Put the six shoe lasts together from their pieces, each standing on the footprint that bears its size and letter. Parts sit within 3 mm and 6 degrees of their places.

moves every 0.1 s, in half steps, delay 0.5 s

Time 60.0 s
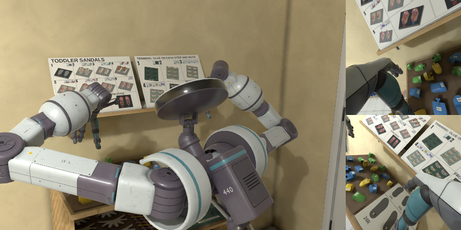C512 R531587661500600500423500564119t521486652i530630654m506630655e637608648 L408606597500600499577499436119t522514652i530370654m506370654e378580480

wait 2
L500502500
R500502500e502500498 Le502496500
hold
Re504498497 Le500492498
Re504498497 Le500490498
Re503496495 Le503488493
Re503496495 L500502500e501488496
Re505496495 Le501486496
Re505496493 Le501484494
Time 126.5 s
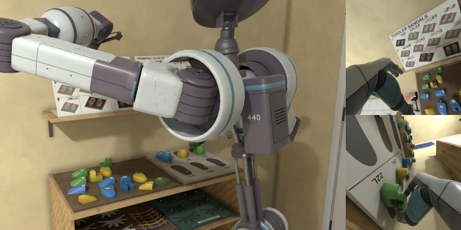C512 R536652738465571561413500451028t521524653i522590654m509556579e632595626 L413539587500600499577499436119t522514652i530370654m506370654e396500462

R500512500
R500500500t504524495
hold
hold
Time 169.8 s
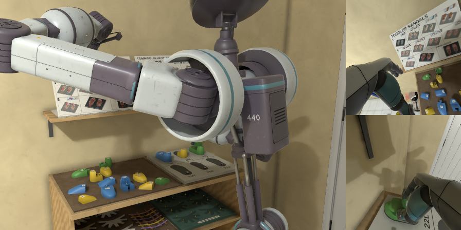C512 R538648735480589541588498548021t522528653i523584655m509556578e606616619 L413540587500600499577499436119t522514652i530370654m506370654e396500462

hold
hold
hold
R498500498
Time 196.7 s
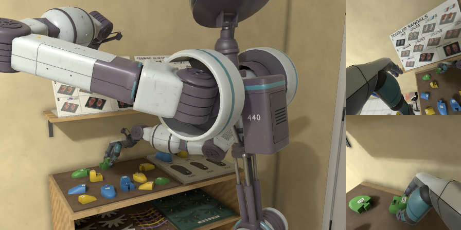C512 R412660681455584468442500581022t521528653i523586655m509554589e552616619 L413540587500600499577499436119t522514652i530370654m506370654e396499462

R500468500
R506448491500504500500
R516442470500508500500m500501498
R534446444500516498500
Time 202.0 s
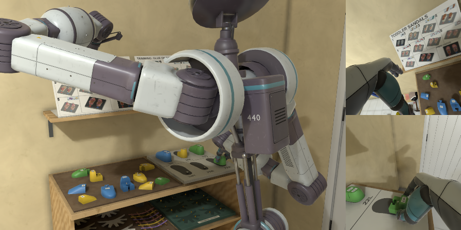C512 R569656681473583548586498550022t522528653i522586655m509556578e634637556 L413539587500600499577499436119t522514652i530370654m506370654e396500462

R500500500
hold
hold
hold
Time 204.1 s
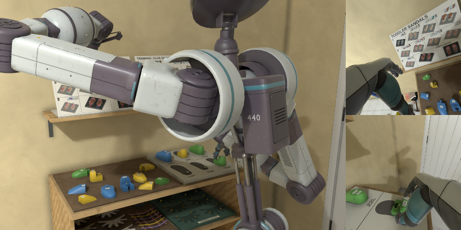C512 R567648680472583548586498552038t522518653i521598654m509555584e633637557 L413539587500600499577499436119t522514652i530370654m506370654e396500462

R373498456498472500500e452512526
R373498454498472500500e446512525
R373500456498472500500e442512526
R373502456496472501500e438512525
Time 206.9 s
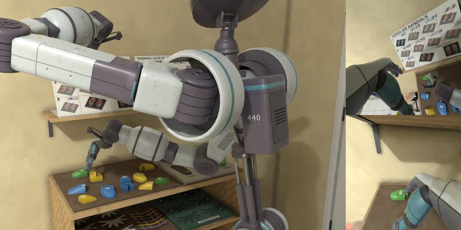C512 R395644637456589489475500597061t521502653i521613655m509555593e539626601 L413539587500600499577499436119t522514652i530370654m506370654e396499462

hold
R500500502
hold
hold
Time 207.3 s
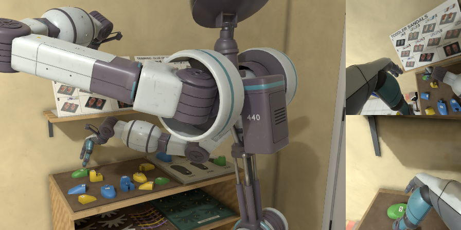C512 R386646653459590483462501593061t521502653i521613655m509555593e531615610 L413539588500600499577499436119t522514652i530370654m506370654e396499462

hold
R500516500t500505500i500496500
R500532500t500508500i500493500
R500550498502500500500t500511500i500490500
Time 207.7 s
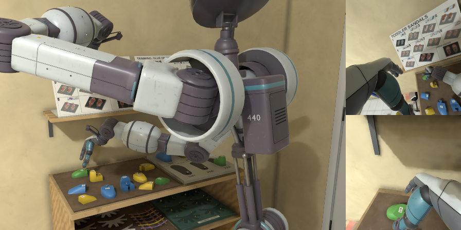C512 R386648654458589483462500592061t521502653i521613655m509555593e530614610 L413539587500600499577499436119t522514652i530370654m506370654e396500462

R500554498t500511500i500490500
R500548498t500511500i500489500
R500534500t500511500i500489500
R500516500t500509500i501489500
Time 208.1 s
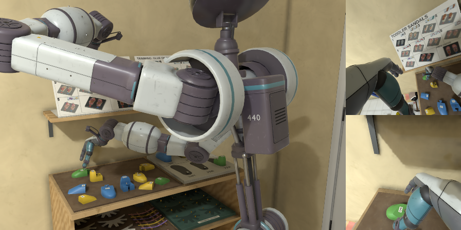C512 R386650654459589483462500593058t521505653i521611655m509555593e530615610 L413539587500600499577499436119t522514652i530370654m506370654e396500462

Rt500509500i501494500
Rt500499500i500499500
Rt500506499i501491499m500500498
Rt501515497i502481496m500499496
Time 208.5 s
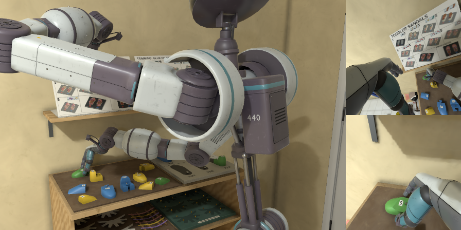C512 R386659654459590483462500592040t521516653i521600655m509555593e530617607 L413540587500600499577499436119t522514652i530370654m506370654e396500462

Rt502523495i504476494
R500496500m500500496
R500478500t502525495i504475495m500500496
R500456500m500500496e503490516
R504432501i503475494m500500496
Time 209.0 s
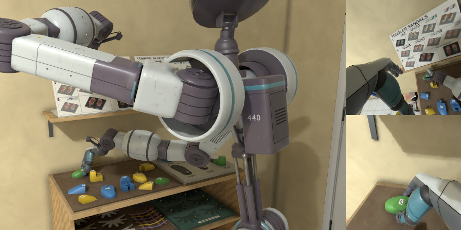C512 R386661654458589483462499593030t522523653i522592655m509555592e530617606 L413539587500600499577499436119t522514652i530370654m506370654e396500462

R517422503500504500500
R545432509500510500500i503476494m500500496
R577452517500518500500
R607476524498524500500m500501497
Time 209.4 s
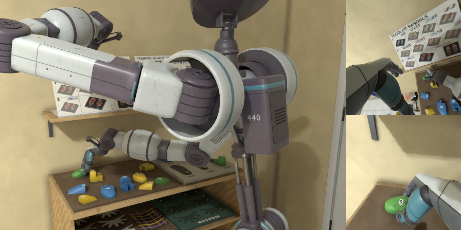C512 R386661654459590483462500593028t522524653i523590654m509554588e530617606 L413540587500600499577499436119t522514652i530370654m506370654e396500462

R622490527498528500500e593534506
R630500527500530498500e596530503
R630502527500530498500e596528499
R630502527500530498500e593526494
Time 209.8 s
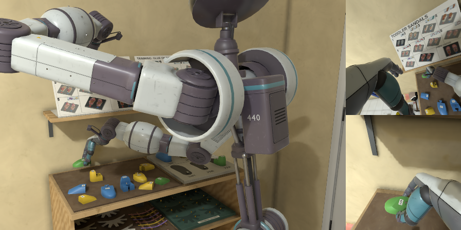C512 R390646655458589485465499594028t522524653i522590655m509554582e534616610 L413539587500600499577499436119t522514652i530370654m506370654e396500462

R630504527498530498500e590524492
R630502527500530498500e588518491
R630502529500530498500e586514489
R630502529500532498500e585512487
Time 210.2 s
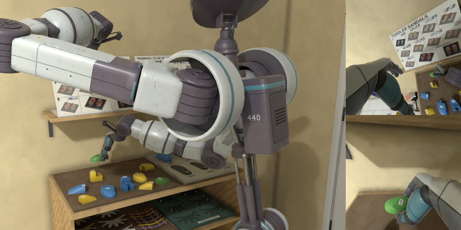C512 R413642660455589494484499599028t522524653i522590655m509555580e552623611 L413539587500600499577499436119t522514652i530370654m506370654e396500462

R630504527500532498500e583508486
R628504528500530498500e580506484
R628500528500530498500e578504484
R630504527500532498500e578502482
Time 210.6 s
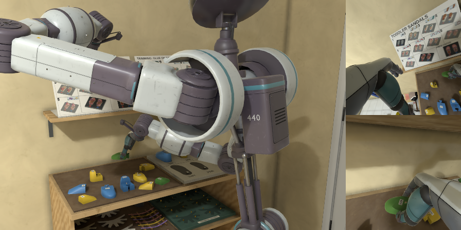C512 R440642666454589503505499600028t522524653i522590655m509555579e571628609 L413540587500600499577499436119t522514652i530370654m506370654e396500462

R630504527500532498500e576500481
R628500530500532498500e574496481
R628502530500532498500e571494480
R628502530500532498500e569494478
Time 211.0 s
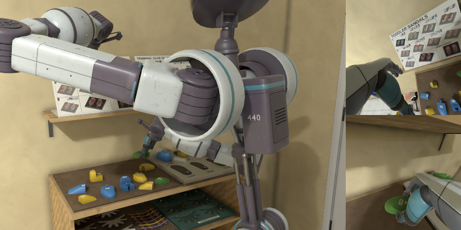C512 R466642672456589513526500596028t522524653i522590655m509555579e589630606 L413539587500600499577499436119t522514652i530370654m506370654e396500462

R628502530500532498500e566494475
R630502529500532498500e564492473
R630502529500532498500e562492473
R630502529500532498500e558492472
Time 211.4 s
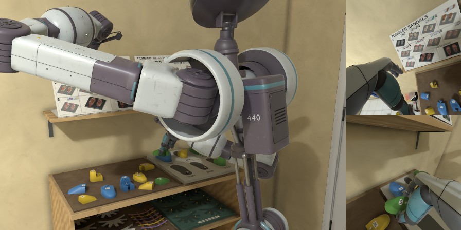C512 R492643678459589522547500588028t522524653i522590655m509555579e605630602 L413539587500600499577499436119t522514652i530370654m506370654e396500462

R628504528500532498500e553492471
R624502528502530498500e547492472
R618506528502528498500e542492473
R598516521500524498500e532496475
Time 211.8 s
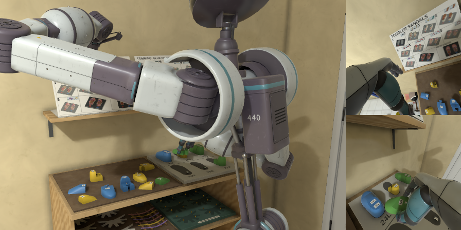C512 R519643685465589530565500576028t522524653i522590655m509555579e619629597 L413540587500600499577499436119t522514652i530370654m506370654e396500462

R571518518500518500500e521498482
R541530510500512498500
R517536503
R500524502
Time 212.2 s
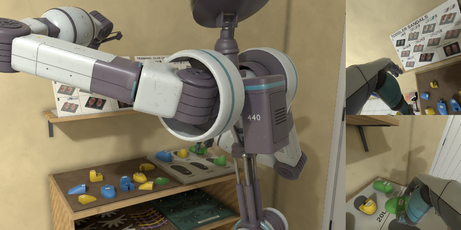C512 R545643691472589537579500561028t522524653i522590655m509555579e630627591 L413539587500600499577499436119t522514652i530370654m506370654e396499462

R500512500
R500504500
hold
R500502500
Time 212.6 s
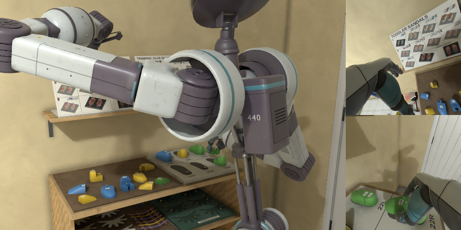C512 R561647694477589539587501550028t522524653i522590655m509555579e635627587 L414540587500600499577499436119t522514652i530370654m506370654e396500462

hold
hold
hold
hold
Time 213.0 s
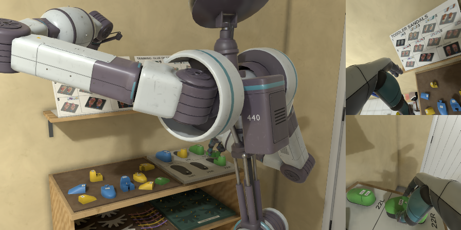C512 R561651694478589540587500549028t522524653i522590655m509555579e635627586 L413539587500600499577499436119t522514652i530370654m506370654e396500462

R502500498
R504502497502500500500
R504504497
R502506498502500502500
R502506500
R500506500
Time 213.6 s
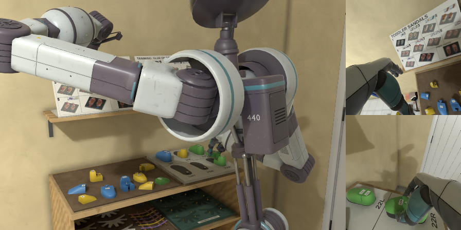C512 R561651694478589540587500549028t522524653i522590655m509555579e635628586 L413540587500600499577499436119t522514652i530370654m506370654e396500462

R500506500
R500506500
R500508500
R500508500
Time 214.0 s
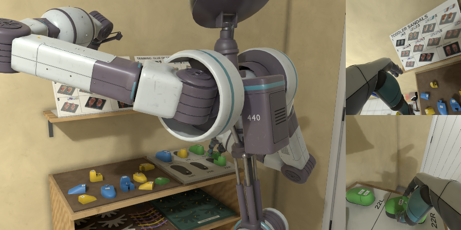C512 R562651694478589541587499549028t522524653i522590655m509555579e635628584 L413540587500600499577499436119t522514652i530370654m506370654e396500462

R500510498e504496501
R500512498e504496501
R500512500e502500498
R500512500
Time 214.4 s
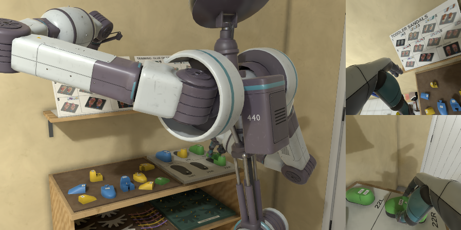C512 R562653694477588541587500549028t522524653i522590655m509555579e635628584 L413539587500600499577499436119t522514652i530370654m506370654e396500462

R500510500
R500510500
R500510500500498500500
R500510500t503524495i503477495m500501499
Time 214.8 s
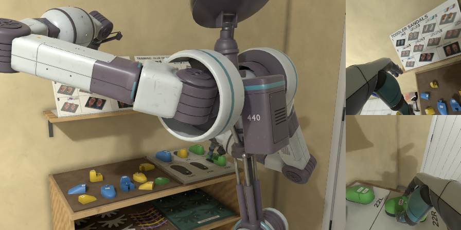C512 R562655694477588541587499549028t522524653i522590655m509555579e636628584 L413539587500600499577499436119t522514652i530370654m506370654e396500462

R500508500
R500500500
hold
hold
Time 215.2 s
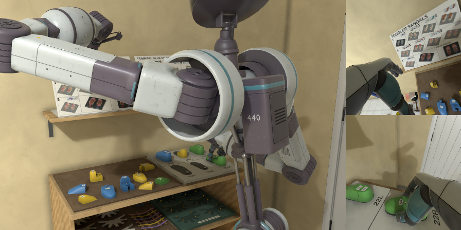C512 R562657694477588541587500549028t522524653i522590655m509555579e635628583 L413539587500600499577499436119t522514652i530370654m506370654e396500462

R500500500
hold
hold
Rt502522496i503479495
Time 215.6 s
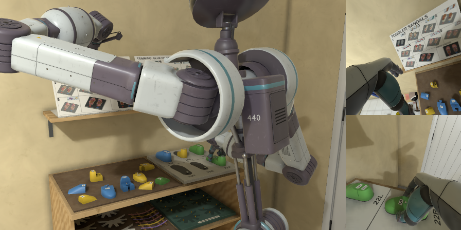C512 R562658694477588541586499550029t522524653i522590655m509556579e636628582 L413539587500600499577499436119t522514652i530370654m506370654e396500462

R500502500t501510498i501491498
Rt500499500i500500501
Ri500501500
R500500500
R500496500t500499500i500500499
R500476500t500499500i500501500
R498456498t500495500i499506500m500499502
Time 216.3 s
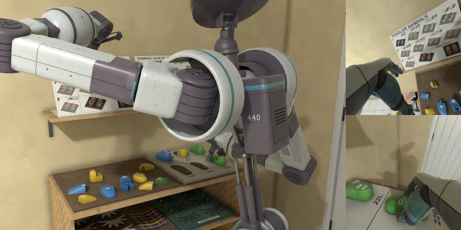C512 R562658694477588541586499550029t522523653i522590655m509556579e636628582 L413539587500600499577499436119t522514652i530370654m506370654e396500462

R490438492500494500500t499492500i499509500m500499507e510486518
R480438482500486500500t500491500i500511500
R462450465500470500500t499490500i500510500m500500507
R442472444500454500500t500490500i501510500m500500507e547474491
R426490427502440500500t500493500i500507500m500499506e562464486
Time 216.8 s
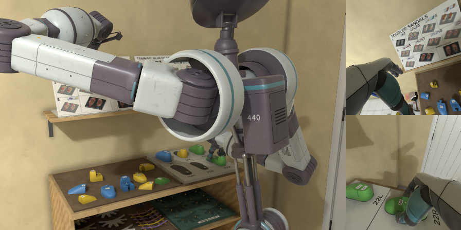C512 R562658694477588541587500550032t522521653i522592655m509556579e636628582 L413540587500600499577499436119t522514652i530370654m506370654e396500462

R414496417502430502500t500497500m500499504e565458489
R407500412501426504500e562454496
R403500413499424504500e557448511
R401500414499424506500e548440527
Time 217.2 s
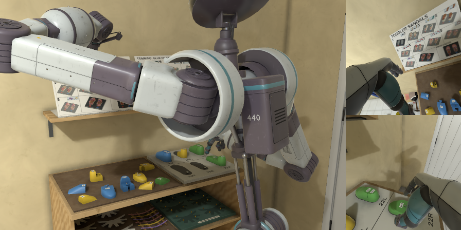C512 R557645690473588538581500559048t522511653i521604655m509555586e639626585 L413540587500600499577499436119t522514652i530370654m506370654e396500462

R403502411499424504500e538436546
R403502411497424505500e525432564
R401500414497424505500e510430582
R399500414497424507500e493426597
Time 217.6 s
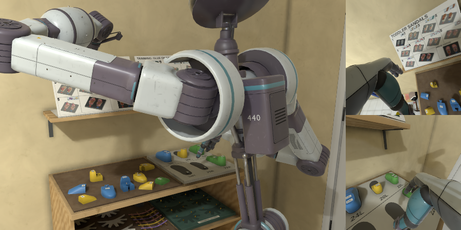C512 R540644673459588523546498589057t522505653i521611655m509554592e651618583 L413540587500600499577499436119t522514652i530370654m506370654e396500462

R397500414497424505500
R400500416495424505500e449460592
R400498418495426505500e429514555
R400500416495426505500e407566523
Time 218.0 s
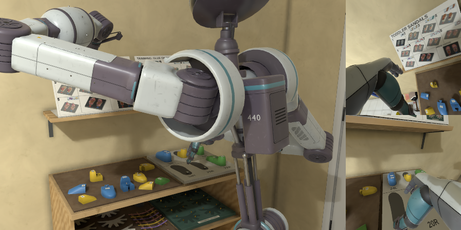C512 R519644654452588499495499600057t522505653i521611655m509554592e657606593 L413540587500600499577499436119t522514652i530370654m506370654e396500462

R397500414496426503500e382598501
R397498414496426503500e358612485
R395496413495428503500e347590498
R399500414495430503500e347556518
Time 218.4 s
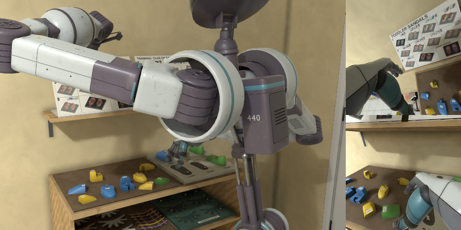C512 R499644636458587473445500584057t522505653i521611655m509554592e651595612 L413539587500600499577499436119t522514652i530370654m506370654e396500462

R403500423496434501500e347530530
R413498450498438500500
R423502481498442500500
R427504525496440501500
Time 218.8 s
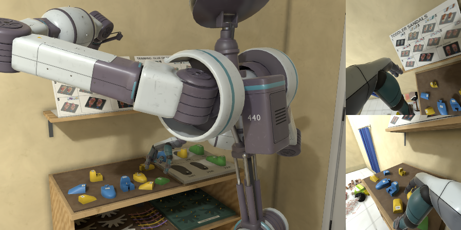C512 R479644617477586454411500546057t522505653i521611655m509554592e628612613 L414539587500600499577499436119t522514652i530370654m506370654e396499462

R430506559496438499500
R437506574498446498500
R452510567500456500500
R472516544500472500500
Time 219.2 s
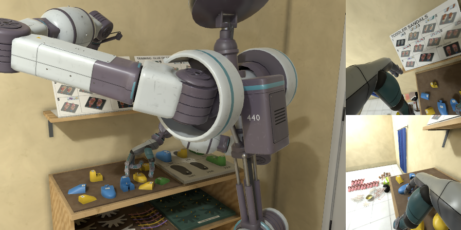C512 R461644601500584446400501500057t522505653i521611655m509554592e597620618 L413539587500600499577499436119t522514652i530370654m506370654e396500462

R486520523502486500500
R497516507
hold
hold
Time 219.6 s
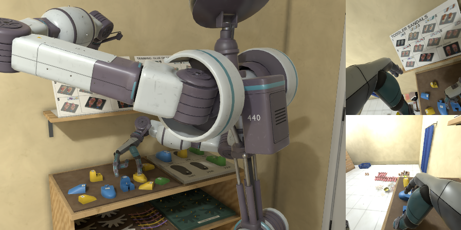C512 R448645610523583449409500459057t522505653i521611655m509554592e566614625 L413539587500600499577499436119t522514652i530370654m506370654e396500462

R498502500500500500500
hold
hold
R500512500t500501500
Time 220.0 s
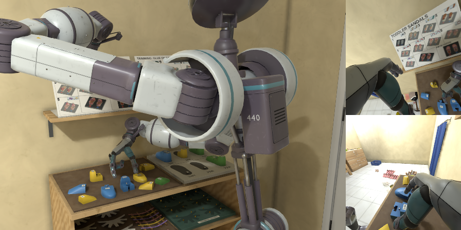C512 R444648617530583452415500447057t522505653i521611655m509554592e555611625 L413540587500600499577499436119t522514652i530370654m506370654e396500462

R502528498t500505500i500497500
R502542498502500500500t500508500i500493500
R502546498t500510500i500490500
R500538500t500511500i500490500
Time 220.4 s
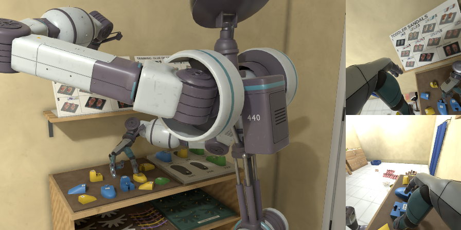C512 R444649617530583452415500447057t522505653i521611655m509554592e555611625 L413540587500600499577499436119t522514652i530370654m506370654e396500462

R500530500t500510500i500490500
Rt500509500i501490500
R500504500t500509500i501489500
Rt500509500i501494500
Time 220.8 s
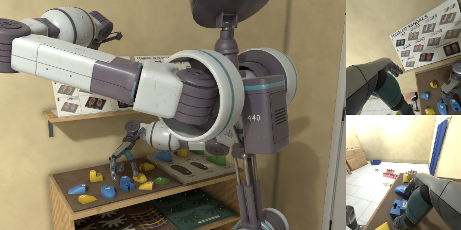C512 R445654616530583453415500447051t522509653i521608655m509554592e555612624 L413540587500600499577499436119t522514652i530370654m506370654e396500462

Rt500504500
Rt500506498i501490498m500500499
Rt501514497i502480496m500500496
R500498500t502522494i504474493
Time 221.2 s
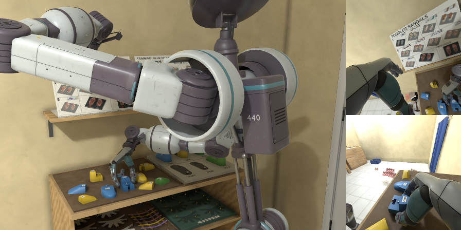C512 R444660616530583453415501447032t522521653i522595655m509554592e554614623 L413539587500600499577499436119t522514652i530370654m506370654e396500462

R500480500t502523495m500500496
R502458498t502526494i504475493m500500496
R508438488500512502500m500500496
R518434478500528500500m500500496
R532442467500546500500
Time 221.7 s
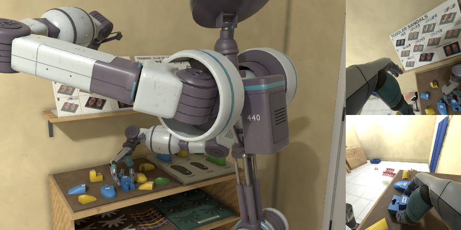C512 R444660616530583453415501447026t521525653i522590655m509554592e554614623 L413540587500600499577499436119t522514652i530370654m506370654e396500462

R542452467498560500500t503526494m500500496
R555470481498568500500
R562482502496570501500
R565492522496570501500m500501498
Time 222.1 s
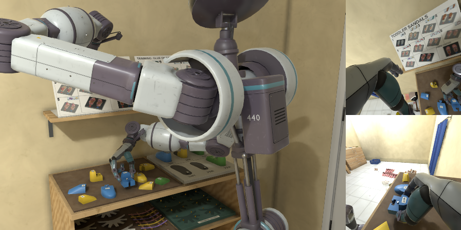C512 R445652616528584453414501450025t521525653i523588654m509554585e557613624 L413539587500600499577499436119t522514652i530370654m506370654e396500462

R565498532498570500500
R566500536500570502500
R566500536500570502500e615508442
R568502535500568500500e596520428
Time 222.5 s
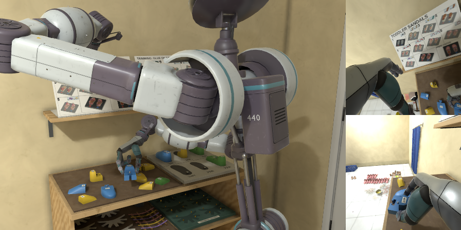C512 R452642610508584446401501487025t521525653i522587654m509554581e582617623 L413540587500600499577499436119t522514652i530370654m506370654e396500462

R566502534500568500500
R564504532500570500500
R562504533500572500500
R562504535502572498500
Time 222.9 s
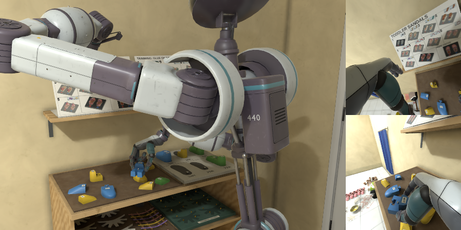C512 R464641616481583448407501536025t521525653i522587654m509555579e610617617 L413540587500600499577499436119t522514652i530370654m506370654e396500462

R564504534502570498500
R564502534502570498500
R562504533502572498500
R560504533500572498500
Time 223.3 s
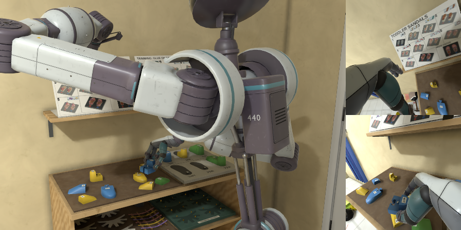C512 R477641623458583463435500576025t521525653i522587654m509555579e627623600 L413540587500600499577499436119t522514652i530370654m506370654e396500462

R557506531500572498500e429548398
R557506531501572496500e420542414
R555504532501572496500e415534433
R553504532499572496500e430522475
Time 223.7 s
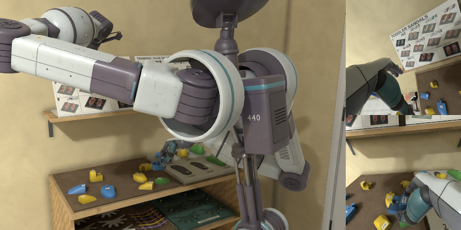C512 R489641632445582488479500598025t521525653i522587654m509555579e628635575 L413539587500600499577499436119t522514652i530370654m506370654e396500462

R552504535500572498500e447510519
R551510533499570496500e451508532
R547518531499564496500e440512514
R533530524497548496500e444512495
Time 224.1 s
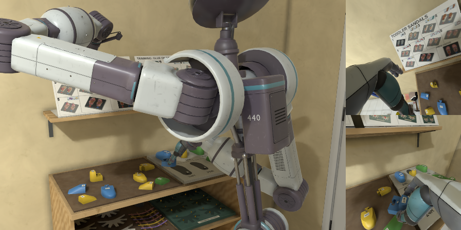C512 R502641640445582516529501596025t521525653i522587654m509555579e616645554 L413539587500600499577499436119t522514652i530370654m506370654e396500462

R519546513497532496500e462508483
R509548506e485504485
R502542502500506498500e499502486
R502530500e504500491
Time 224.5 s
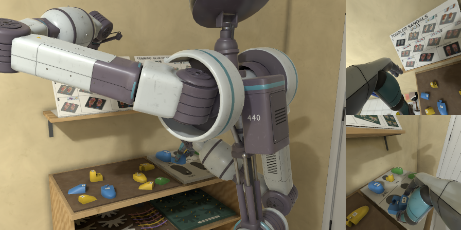C512 R514641647459582540571501571025t521525653i522587654m509555579e605648553 L413540587500600499577499436119t522514652i530370654m506370654e396500462

hold
R498504500t504526494i503476494m500501500
hold
hold
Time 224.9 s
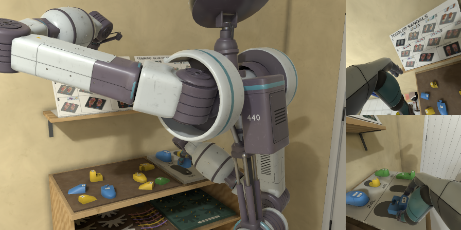C512 R519648652471582549586500551025t521525653i522587654m509555579e598649550 L413539587500600499577499436119t522514652i530370654m506370654e396500462

R500498500
hold
R504502499498500500500
R504506499
